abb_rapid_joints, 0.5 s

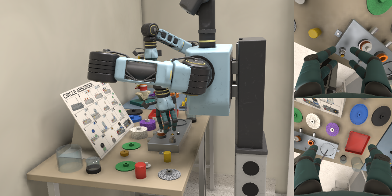R joints 84 74 -55 123 -75 115 -59, 363 -299 262, 1 0 -100, 34 -94 0, 112, tips 19 -66 131, 19 66 131, -19 66 131, -19 -66 131. L joints 102 25 -102 141 -86 71 58, 211 28 102, -8 -8 -99, 56 -83 2, 30, tips 19 23 131, 19 -23 131, -19 -23 131, -19 24 131. Torso joints 702. Base. Camera -75 1166 506, 30 -93 -23, -95 -29 -5
T_ROB_R: MoveAbsJ [84.3,74.4,-55.3,122.8,-74.8,114.8,-58.6], vmax, fine, tool0;
T_ROB_R: g_MoveTo 111.7;
T_ROB_R: Set_thumb [18.6,-65.9,131.1];
T_ROB_R: Set_index [18.6,65.7,131.2];
T_ROB_R: Set_middle [-18.6,65.7,131.2];
T_ROB_R: Set_ring [-18.6,-65.7,131.2];
T_ROB_L: MoveAbsJ [102.1,24.8,-102.3,141.4,-86.5,71.1,58.5], vmax, fine, tool0;
T_ROB_L: g_MoveTo 30.2;
T_ROB_L: Set_thumb [18.6,23.3,131.0];
T_ROB_L: Set_index [18.6,-23.1,131.4];
T_ROB_L: Set_middle [-18.6,-23.1,130.8];
T_ROB_L: Set_ring [-18.6,23.5,131.1];
Set_torso [702.5];
Set_base [0.0,0.0,0.0];

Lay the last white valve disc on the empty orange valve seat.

T_ROB_R: MoveAbsJ [84.5,74.3,-55.3,122.6,-74.7,115.0,-58.5], vmax, fine, tool0;
T_ROB_R: Set_thumb [18.6,-65.8,131.2];
T_ROB_L: MoveAbsJ [105.3,26.0,-97.0,141.4,-79.0,73.4,56.9], vmax, fine, tool0;
T_ROB_L: g_MoveTo 30.4;
T_ROB_L: Set_thumb [18.6,22.7,131.6];
T_ROB_L: Set_index [18.6,-22.8,131.7];
T_ROB_L: Set_middle [-18.6,-23.2,131.4];
T_ROB_L: Set_ring [-18.6,24.3,131.2];
Set_torso [701.2];
Set_base [-0.3,0.1,0.0];
